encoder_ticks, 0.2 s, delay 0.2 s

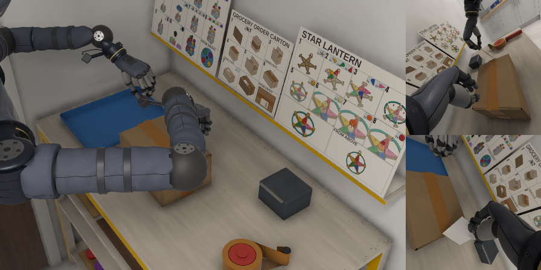R joints 89 29 -99 99 60 -50 37, 574 -10 1057, 9 -5 -99, 72 69 3, 0, tips 16 43 122, 21 52 126, 5 52 126, -11 43 119, -28 49 110. L joints 43 65 -47 103 104 -50 -41, 522 239 1059, 13 -23 -97, -47 84 -26, 10, tips 15 -34 124, 21 -59 126, 4 -60 125, -12 -60 122, -27 -62 109. Torso joints 810. Base. Camera 29 -1054 1993, 38 68 -62, 88 -48 0
3058,2374,920,3171,2731,1484,2465,0,16,43,122,21,52,126,5,52,126,-11,43,119,-28,49,110,2536,2789,1518,3221,3231,1482,1578,10,15,-34,124,21,-59,126,4,-60,125,-12,-60,122,-27,-62,109,810,0,0,2048

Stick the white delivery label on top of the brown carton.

2940,2359,1024,3073,3174,1637,1857,0,20,73,105,19,26,112,5,36,116,-11,42,119,-28,49,110,2531,2787,1517,3217,3231,1486,1572,11,15,-34,124,21,-59,125,4,-60,125,-12,-61,122,-27,-62,109,815,0,0,2048
